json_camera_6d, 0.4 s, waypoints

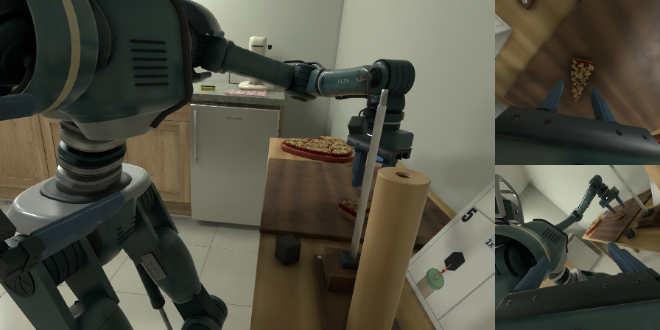R -158 -8 271, 43 -29 86, 69 71 -11, 110. L 241 42 630, -5 94 34, -46 -32 83, 51. Base. Camera 314, 5 -94 -34
{"right": {"position": [-0.158, -0.008, 0.271], "rotation": [0.581, -0.639, -0.505, 0.693, 0.713, -0.106], "gripper": 0.110}, "left": {"position": [0.241, 0.042, 0.630], "rotation": [-0.887, 0.115, -0.448, -0.459, -0.323, 0.827], "gripper": 0.051}, "base": [0.000, 0.000, 0.000]}

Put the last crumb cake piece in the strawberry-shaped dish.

{"right": {"position": [-0.158, -0.008, 0.270], "rotation": [0.581, -0.639, -0.505, 0.693, 0.713, -0.106], "gripper": 0.110}, "left": {"position": [0.239, 0.066, 0.641], "rotation": [-0.887, 0.115, -0.448, -0.460, -0.322, 0.828], "gripper": 0.051}, "base": [0.000, 0.000, 0.000]}
